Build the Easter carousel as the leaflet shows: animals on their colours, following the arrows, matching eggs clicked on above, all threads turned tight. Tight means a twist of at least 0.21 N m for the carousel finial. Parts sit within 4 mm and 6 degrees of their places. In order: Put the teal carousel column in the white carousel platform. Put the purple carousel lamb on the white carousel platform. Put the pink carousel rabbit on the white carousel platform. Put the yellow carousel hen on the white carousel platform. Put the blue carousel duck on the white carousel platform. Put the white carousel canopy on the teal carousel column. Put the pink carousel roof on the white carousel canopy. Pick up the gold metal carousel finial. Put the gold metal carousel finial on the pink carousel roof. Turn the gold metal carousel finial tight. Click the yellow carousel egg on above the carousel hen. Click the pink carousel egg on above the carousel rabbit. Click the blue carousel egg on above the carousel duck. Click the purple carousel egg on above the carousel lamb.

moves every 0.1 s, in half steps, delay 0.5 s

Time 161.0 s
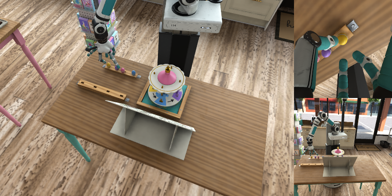C556 R436741489500600500546500589039t500473647i613463629m516522646r484523646l389464630e492595508

R501554497t500502500m499499500r500499500l499500499
R502560499t500506500m497497500r502496500
R500546500t500509500m495494500r504493500
R503526501t500505500m494492500r506491500l498499498
Rt500505500m497496500r503496500
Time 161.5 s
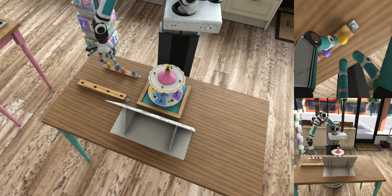C556 R436741489500600500546500589039t500473647i613463629m516522646r484523646l389464630e492595508

Rt500504500m497496500r503496500
Rt500505497i499500501m497497498r502497498
Rt500513493i496501504m493491494r507491494l501501501
Rt500519487i494502505m489486489r511486489l505502504
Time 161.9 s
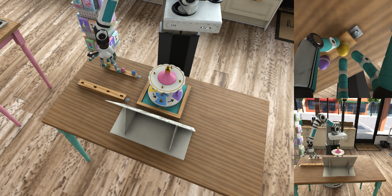C556 R436752488501600500546500589033t500477647i613463629m515520646r485521646l390464631e486603506

Rt500520487i493502506m489485489r511485489l507502506
Rt500520487i494502505m489485489r511485489l506502505
Rt500520488i494502505l504501503
Ri494502505l503501502
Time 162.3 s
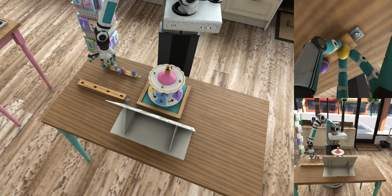C556 R436754488500600500546500589022t500481647i613463629m512515647r488516647l388464630e485604505

R503494501i494502504m488485489l503501502
R504474501i497501502l502501501
R509452497501498502500r512485489l503501502
R530434482501492502500l504501502
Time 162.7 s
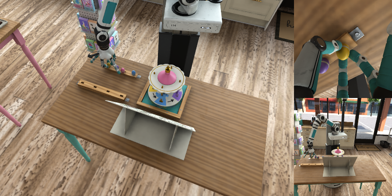C556 R436754488500600500546500589020t500483646i606465635m511514646r489515646l396466637e485604505

R554426467500484500500l504501502
R575426454500474500500
R587432445500468500500l504501502
R593436444501460497500l504502502
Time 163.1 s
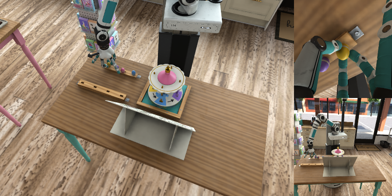C556 R436752488500600500546500589020t500483646i597468642m511514646r489515646l400468640e486602506

R595440443501456497500
R596442440499452498500l503501502
R597444438499450498500
R597448438499450498500
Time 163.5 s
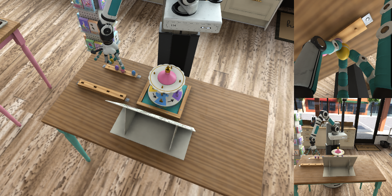C556 R447737482499600500535500594020t500483646i597468642m511514646r489515646l405469642e499590504

R600450439501450497500
R600450439501452497500t500519488l499500499
R599452437499456498500
R597458438499464498500
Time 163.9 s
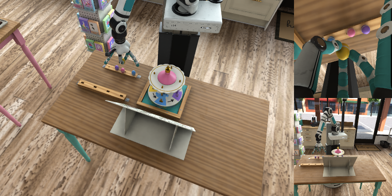C556 R467724469499600500504500600020t500483646i597468642m511514646r489515646l409471644e516579502

R594466441499470498500l502500500
R578484451499480498500
R557498464499488496500
R529504480
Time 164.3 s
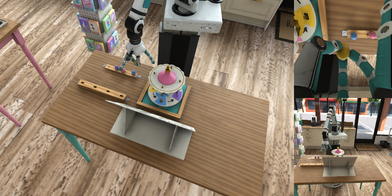C556 R485715457499600501472499596020t500483646i597468642m511514646r489515646l410471645e532572503

hold
hold
hold
hold
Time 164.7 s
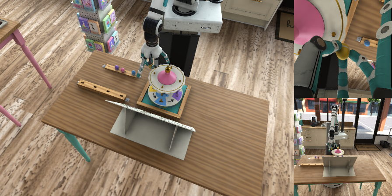C556 R507707443498600501448498585020t500483646i597468642m511514646r489515646l411471645e541570504

hold
hold
R497500503
hold
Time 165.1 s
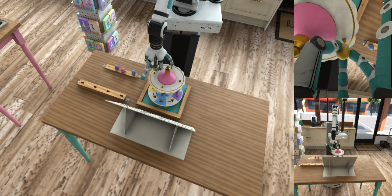C556 R511707440500600501446499584020t500483646i597468642m511514646r489515646l412471645e542570503

R499498503t500519489m487486489
hold
hold
R498508501t500525483m484481484r515480484l499500500
R496516499t500527481m483480483r516479483
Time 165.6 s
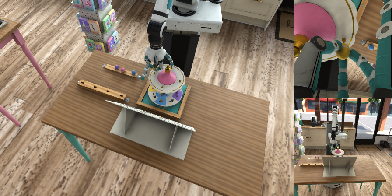C556 R511707440500600500446500584020t500483646i597468642m511514646r489515646l411471645e541570503

R496522499m483479483
R498524501
R501526502
R501524504
R499520503
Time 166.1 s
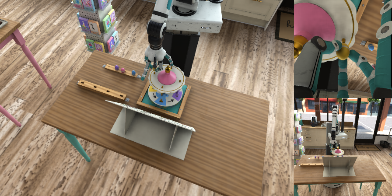C556 R511709440500600501446500584019t500483646i597468642m510514646r489515646l411471645e541571502

R499518503
Rt500526482r517478482
Rt500527481m485479484r516479484
hold
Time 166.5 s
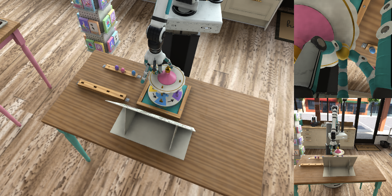C556 R510714440500600501446499584019t500484646i597468642m510514646r489515646l410471645e539572498

hold
R499506503t500515492i501500499m492489493r509489493
R499500503t500499500i501500500m499500500r500499500
R501500502i501500500m500501500r499500500
Rr500500499
Rt500500499m500500499r500501499
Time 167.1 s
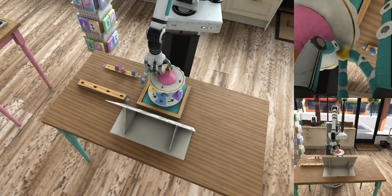C556 R510715440500600500446500584019t500484645i597468642m510514646r489515646l410471645e538573496

R499496503t500499500i501499499m501501500l498500499
R499478503t500495500i503499498m503504500r498504500l497499499
R497454503t500497500i507498495m502502500r499502500l492497496
R491434510496506499500t500495500i506498496m503504500r497504501l489496493
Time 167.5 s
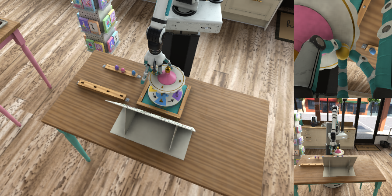C556 R510715440500600501446499584023t500481646i597469642m511516646r488516646l410471645e539573497

R477428520491512497500t500495500i510497492m503504500l487496492
R451456542478520492500t500496501i508498494r498503501l487496491
R430494555469526489500i511496491r499502500l490497492
R427522558467530490500i510497491l494498495
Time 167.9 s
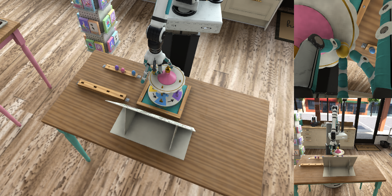C556 R510712440500600501446499584028t500478646i596469643m513518646r487518646l408470644e539572498

R433534552470532491500i508497493l496499496
R439542550477536493500i506498494
R437548551483540493500i504499496
R431558553492544494500i504499496l496499496
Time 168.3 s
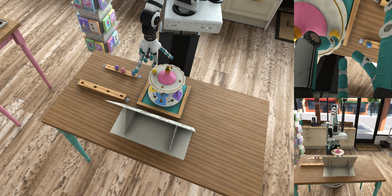C556 R503701445503599488456512589037t500473646i602467638m516522646r484521647l392465634e543568511

R426566556502548493500
R431566553515546493500
R439560544525540494500
R450550534528530497500
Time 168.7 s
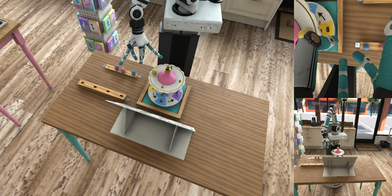C556 R489709456504594467481533592039t500473647i609465632m516522646r484522646l390464632e537568514

R458544527527524497500
R462544525527522497500
R462548525527518497500
R468552523523514499500
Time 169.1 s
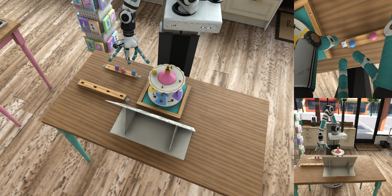C556 R474723468499596471514529595039t500473647i609465633m516522646r484522646l390464632e521574511

R477548518516510499500
R489528510
R497508503
hold
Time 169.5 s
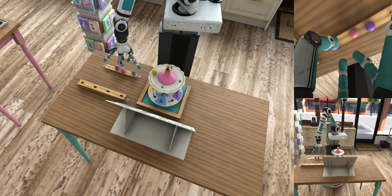C556 R464733475499600490532509594039t500473647i609465633m516522646r484522646l390464631e510581505

hold
hold
hold
R503498501
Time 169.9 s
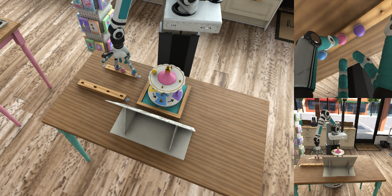C556 R460741478500600500538500593039t500473647i609465633m516522646r484522646l390464631e502589501

R504498501
hold
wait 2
R502526499
R503554497t500502499m499499500r501499500l498499498
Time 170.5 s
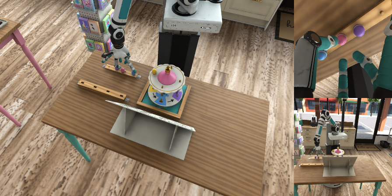C556 R460741478500600500538500593039t500473647i609465633m516522646r484522646l390464631e502589501

R504560499501502497500t500506499m497497500r503496500
R502548499t500509500m495494500r505493500
R503528501t500509500m494492500r506492500
Rt500504500m498496500r503496500
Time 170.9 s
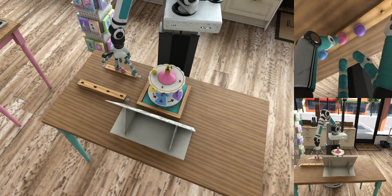C556 R460742478499600500538500593039t500473647i609465633m516522646r484522646l390464631e502589501

Rt500499500m499498500r500499500
Rt500508496i502499498m496495496r504494496l499500499
Rt500516491i499500500m491489493r508489492l502501502
Rt500522487i497501503m489485490r512485489l505501504
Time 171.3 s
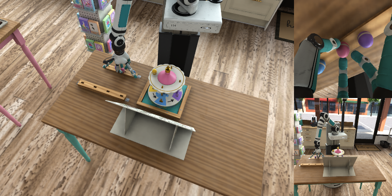C556 R460754477501600501539499592027t500480646i609465633m513519646r487518647l389464631e495597496

R501498502t500520488i495501504l506502505
Ri496501503m489485490l506502505
Ri496501503l506502505
Ri496501503
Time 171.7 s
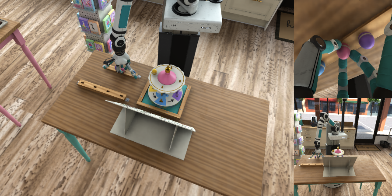C556 R460754477501600500539499592022t500482646i609465633m512516646r489515646l390464632e495598496

R503494501
R503474501
R504448499501496502500
R513420487501486502500
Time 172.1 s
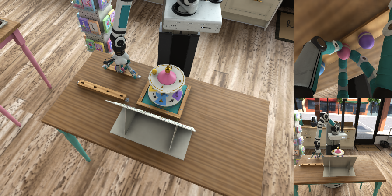C556 R460754477501600500539499592020t500484646i603466637m511516646r489515646l396466637e495598496

R525402473500476500500
R541396459500462500500
R556398447500450500500
R568402444499438498500
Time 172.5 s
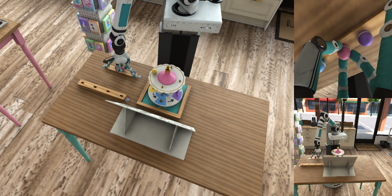C556 R460750477500600501538499592020t500484646i600467640m511516646r489515646l400467640e496596497

R575408445499430498500
R582412449499426498500
R590416453502422499500
R597420457502418499500
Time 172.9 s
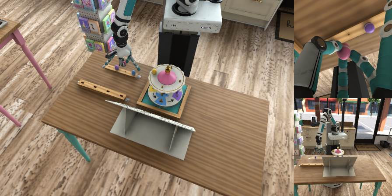C556 R467730470499600501517500599020t500484646i600467640m511516646r489515646l400467640e510583500

R601426462499418498500
R608434470499420498500
R614442476501424497500
R621460485501428497500
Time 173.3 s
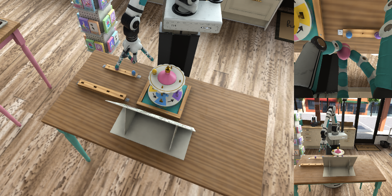C556 R483710458499600500465499594020t500484646i600467640m511516646r489515646l400467640e529572505

R623484495501434497500
R609524504501444497500
R585562509501454497500m488485489r512487490
R551576508501468496500
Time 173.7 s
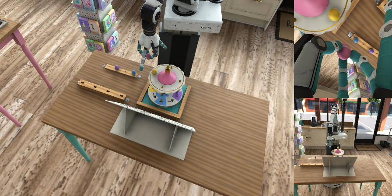C556 R506695451498600500418498558020t500484646i600467640m511516646r489515646l400468640e546567515

R521568506499482496500
R506542504
hold
hold
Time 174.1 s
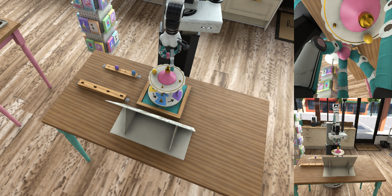C556 R530695450497600501401497516020t500484646i600467640m511516646r489515646l400467640e553565523

hold
hold
hold
R496500501
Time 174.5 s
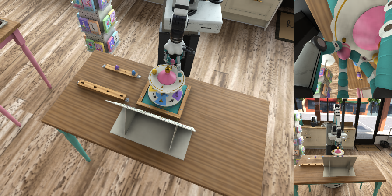C556 R535707451499600500400499504020t500484646i600467640m511516646r489515646l400468640e551567515

R494500500
hold
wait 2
R501508502t500524483m485480484r516482485
R501518504t500526482m484479483r517481484
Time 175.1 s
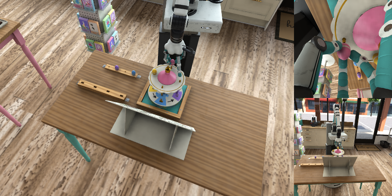C556 R535707451499600500400499504020t500484646i600467640m511516646r489515646l400467640e551567514

R499524504
R499526503
R498526501
R498524501
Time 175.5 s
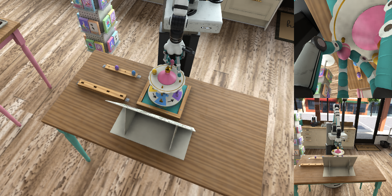C556 R535707450499600500400499504020t500484646i600467640m511516646r489515646l400467640e551567514

R499520503
R499516503
R499518504
Rt500526481m485479484r515479484
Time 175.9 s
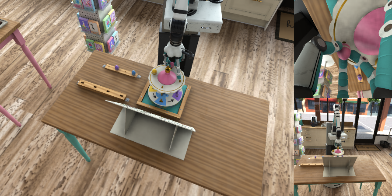C556 R535713451499600500400499504019t500484645i600467640m511516646r489515646l400468640e550568510

hold
hold
R499508504t500514492m492489493r508489493
R499500504t500500501m500499500r501500500
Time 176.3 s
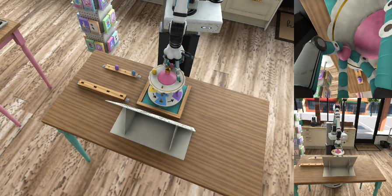C556 R535715450499600500400499504019t500485645i600467640m511516646r490515645l400467640e549568506

Rt500499500m500501500r500501500
hold
Rt500500499m500500499r500500499
R500496500t500500499m500500499r500500499
R501476502t500495500i501500499m502503500r497504500l499500499
R497450503500502500500t500496500i504499497m501502500r498502500l496499497
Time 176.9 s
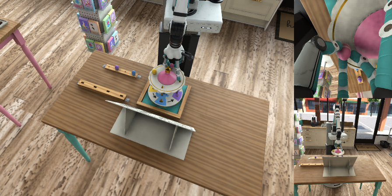C556 R535715451499600500400499504020t500484645i600467640m512516646r489515646l400468640e549568507

R485426507500514500500t500494501i506498496m503504501r497504501l494498495
R468418513500530500500t500495501i505499497r498503501l492497493
R433442527500550500500t500496501i508498493r498503501l492497493
R400478540500568500500t500497500i508498493l493498494
